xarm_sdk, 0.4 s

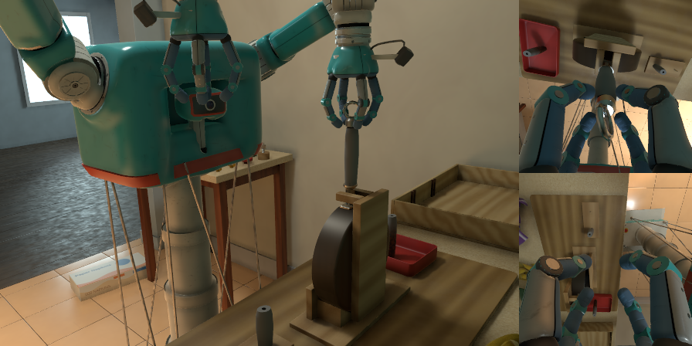R 370 -240 450, -1 0 -100, -67 75 0, 45, tips 0 -29 123, 29 0 123, 0 29 123, -29 0 123. L 476 10 384, 0 0 -100, 77 -64 0, 34, tips 0 24 123, 24 0 123, 0 -24 123, -24 0 123. Base. Camera 836 -669 500, -63 73 -26, 77 64 -4
right.set_servo_cartesian([370.0, -239.7, 449.8, 179.7, -0.4, -138.2])
right.set_gripper_position(302)
right.move_thumb(0.0, -28.8, 123.2)
right.move_index(29.0, 0.0, 122.9)
right.move_middle(0.0, 29.4, 123.0)
right.move_ring(-28.6, 0.0, 123.0)
left.set_servo_cartesian([476.2, 9.5, 383.8, -180.0, -0.2, 50.5])
left.set_gripper_position(232)
left.move_thumb(0.0, 24.0, 123.3)
left.move_index(24.1, 0.0, 123.0)
left.move_middle(0.0, -23.8, 123.1)
left.move_ring(-23.9, 0.0, 123.2)
base.move(0.0, 0.0, 0.0)

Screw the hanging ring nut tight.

right.set_servo_cartesian([370.1, -239.4, 449.9, 179.7, -0.4, -138.2])
right.set_gripper_position(301)
right.move_thumb(0.0, -28.9, 123.2)
right.move_index(29.1, 0.0, 122.9)
right.move_middle(0.0, 29.5, 122.9)
right.move_ring(-28.3, 0.0, 123.3)
left.set_servo_cartesian([477.3, 9.2, 384.6, -180.2, 0.0, 99.6])
left.set_gripper_position(234)
left.move_index(24.2, 0.0, 123.0)
left.move_middle(0.0, -23.4, 122.5)
left.move_ring(-24.4, 0.0, 122.9)
base.move(0.2, 0.0, 0.0)
